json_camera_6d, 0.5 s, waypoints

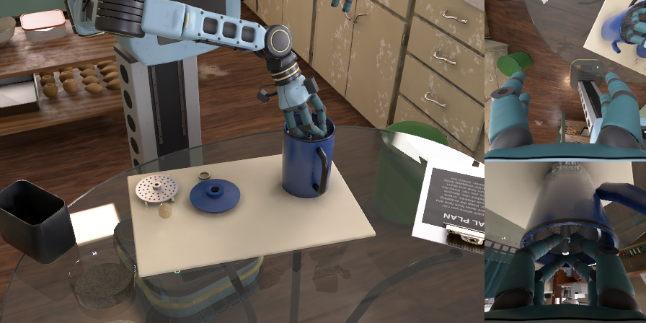R 156 -62 1234, 44 83 36, 45 -54 71, 11, tips 19 -13 131, 19 15 132, -19 7 131, -19 -5 131. L 274 -373 1285, 0 80 60, -82 35 -45, 112, tips 19 66 131, 19 -66 131, -19 -66 131, -19 66 131. Camera 1614, 0 -80 -60
{"right": {"position": [0.156, -0.062, 1.234], "rotation": [-0.781, 0.150, 0.607, 0.447, -0.544, 0.710], "gripper": 0.011, "thumb": [0.019, -0.013, 0.131], "index": [0.019, 0.015, 0.132], "middle": [-0.019, 0.007, 0.131], "ring": [-0.019, -0.005, 0.131]}, "left": {"position": [0.274, -0.373, 1.285], "rotation": [0.568, 0.497, -0.657, -0.823, 0.345, -0.451], "gripper": 0.112, "thumb": [0.019, 0.066, 0.131], "index": [0.019, -0.066, 0.131], "middle": [-0.019, -0.066, 0.131], "ring": [-0.019, 0.066, 0.131]}}

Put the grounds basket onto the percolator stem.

{"right": {"position": [0.156, -0.062, 1.233], "rotation": [-0.781, 0.150, 0.607, 0.447, -0.544, 0.710], "gripper": 0.021, "thumb": [0.019, -0.019, 0.131], "index": [0.019, 0.020, 0.132], "middle": [-0.019, 0.013, 0.131], "ring": [-0.019, -0.011, 0.131]}, "left": {"position": [0.273, -0.373, 1.285], "rotation": [0.568, 0.496, -0.657, -0.823, 0.346, -0.451], "gripper": 0.112, "thumb": [0.019, 0.066, 0.131], "index": [0.019, -0.066, 0.131], "middle": [-0.019, -0.066, 0.131], "ring": [-0.019, 0.066, 0.131]}}
